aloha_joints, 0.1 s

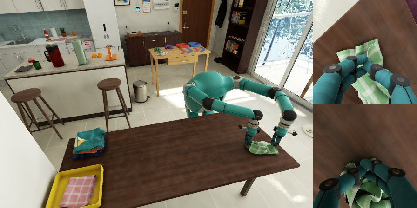R joints 132 30 -90 62 102 -83 -84, 616 27 47, 8 -1 -100, -80 59 -7, 0, tips 0 -6 145, 12 1 146, -12 7 146. L joints 122 53 -78 61 -82 85 -7, 684 178 63, 9 -9 -99, 74 -66 13, 0, tips 0 6 146, 12 -3 147, -12 -3 147. Torso joints 315. Base. Camera 1253 -731 959, -81 14 -58, 20 98 -5
[2.124, 0.923, -1.363, 1.057, -1.432, 1.491, -0.122, 0.00, 0.000, 0.006, 0.146, 0.012, -0.003, 0.147, -0.012, -0.003, 0.147, 2.306, 0.522, -1.570, 1.076, 1.780, -1.447, -1.473, 0.00, 0.000, -0.006, 0.145, 0.012, 0.001, 0.146, -0.012, 0.007, 0.146, 0.315, 0.000, 0.000, 0.000]

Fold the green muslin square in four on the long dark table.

[2.124, 0.922, -1.363, 1.056, -1.432, 1.491, -0.123, 0.00, 0.000, -0.009, 0.138, 0.012, 0.009, 0.141, -0.012, 0.009, 0.142, 2.323, 0.540, -1.568, 1.113, 1.760, -1.446, -1.475, 0.00, 0.000, 0.005, 0.140, 0.012, -0.006, 0.142, -0.012, -0.002, 0.143, 0.315, 0.000, 0.000, 0.000]
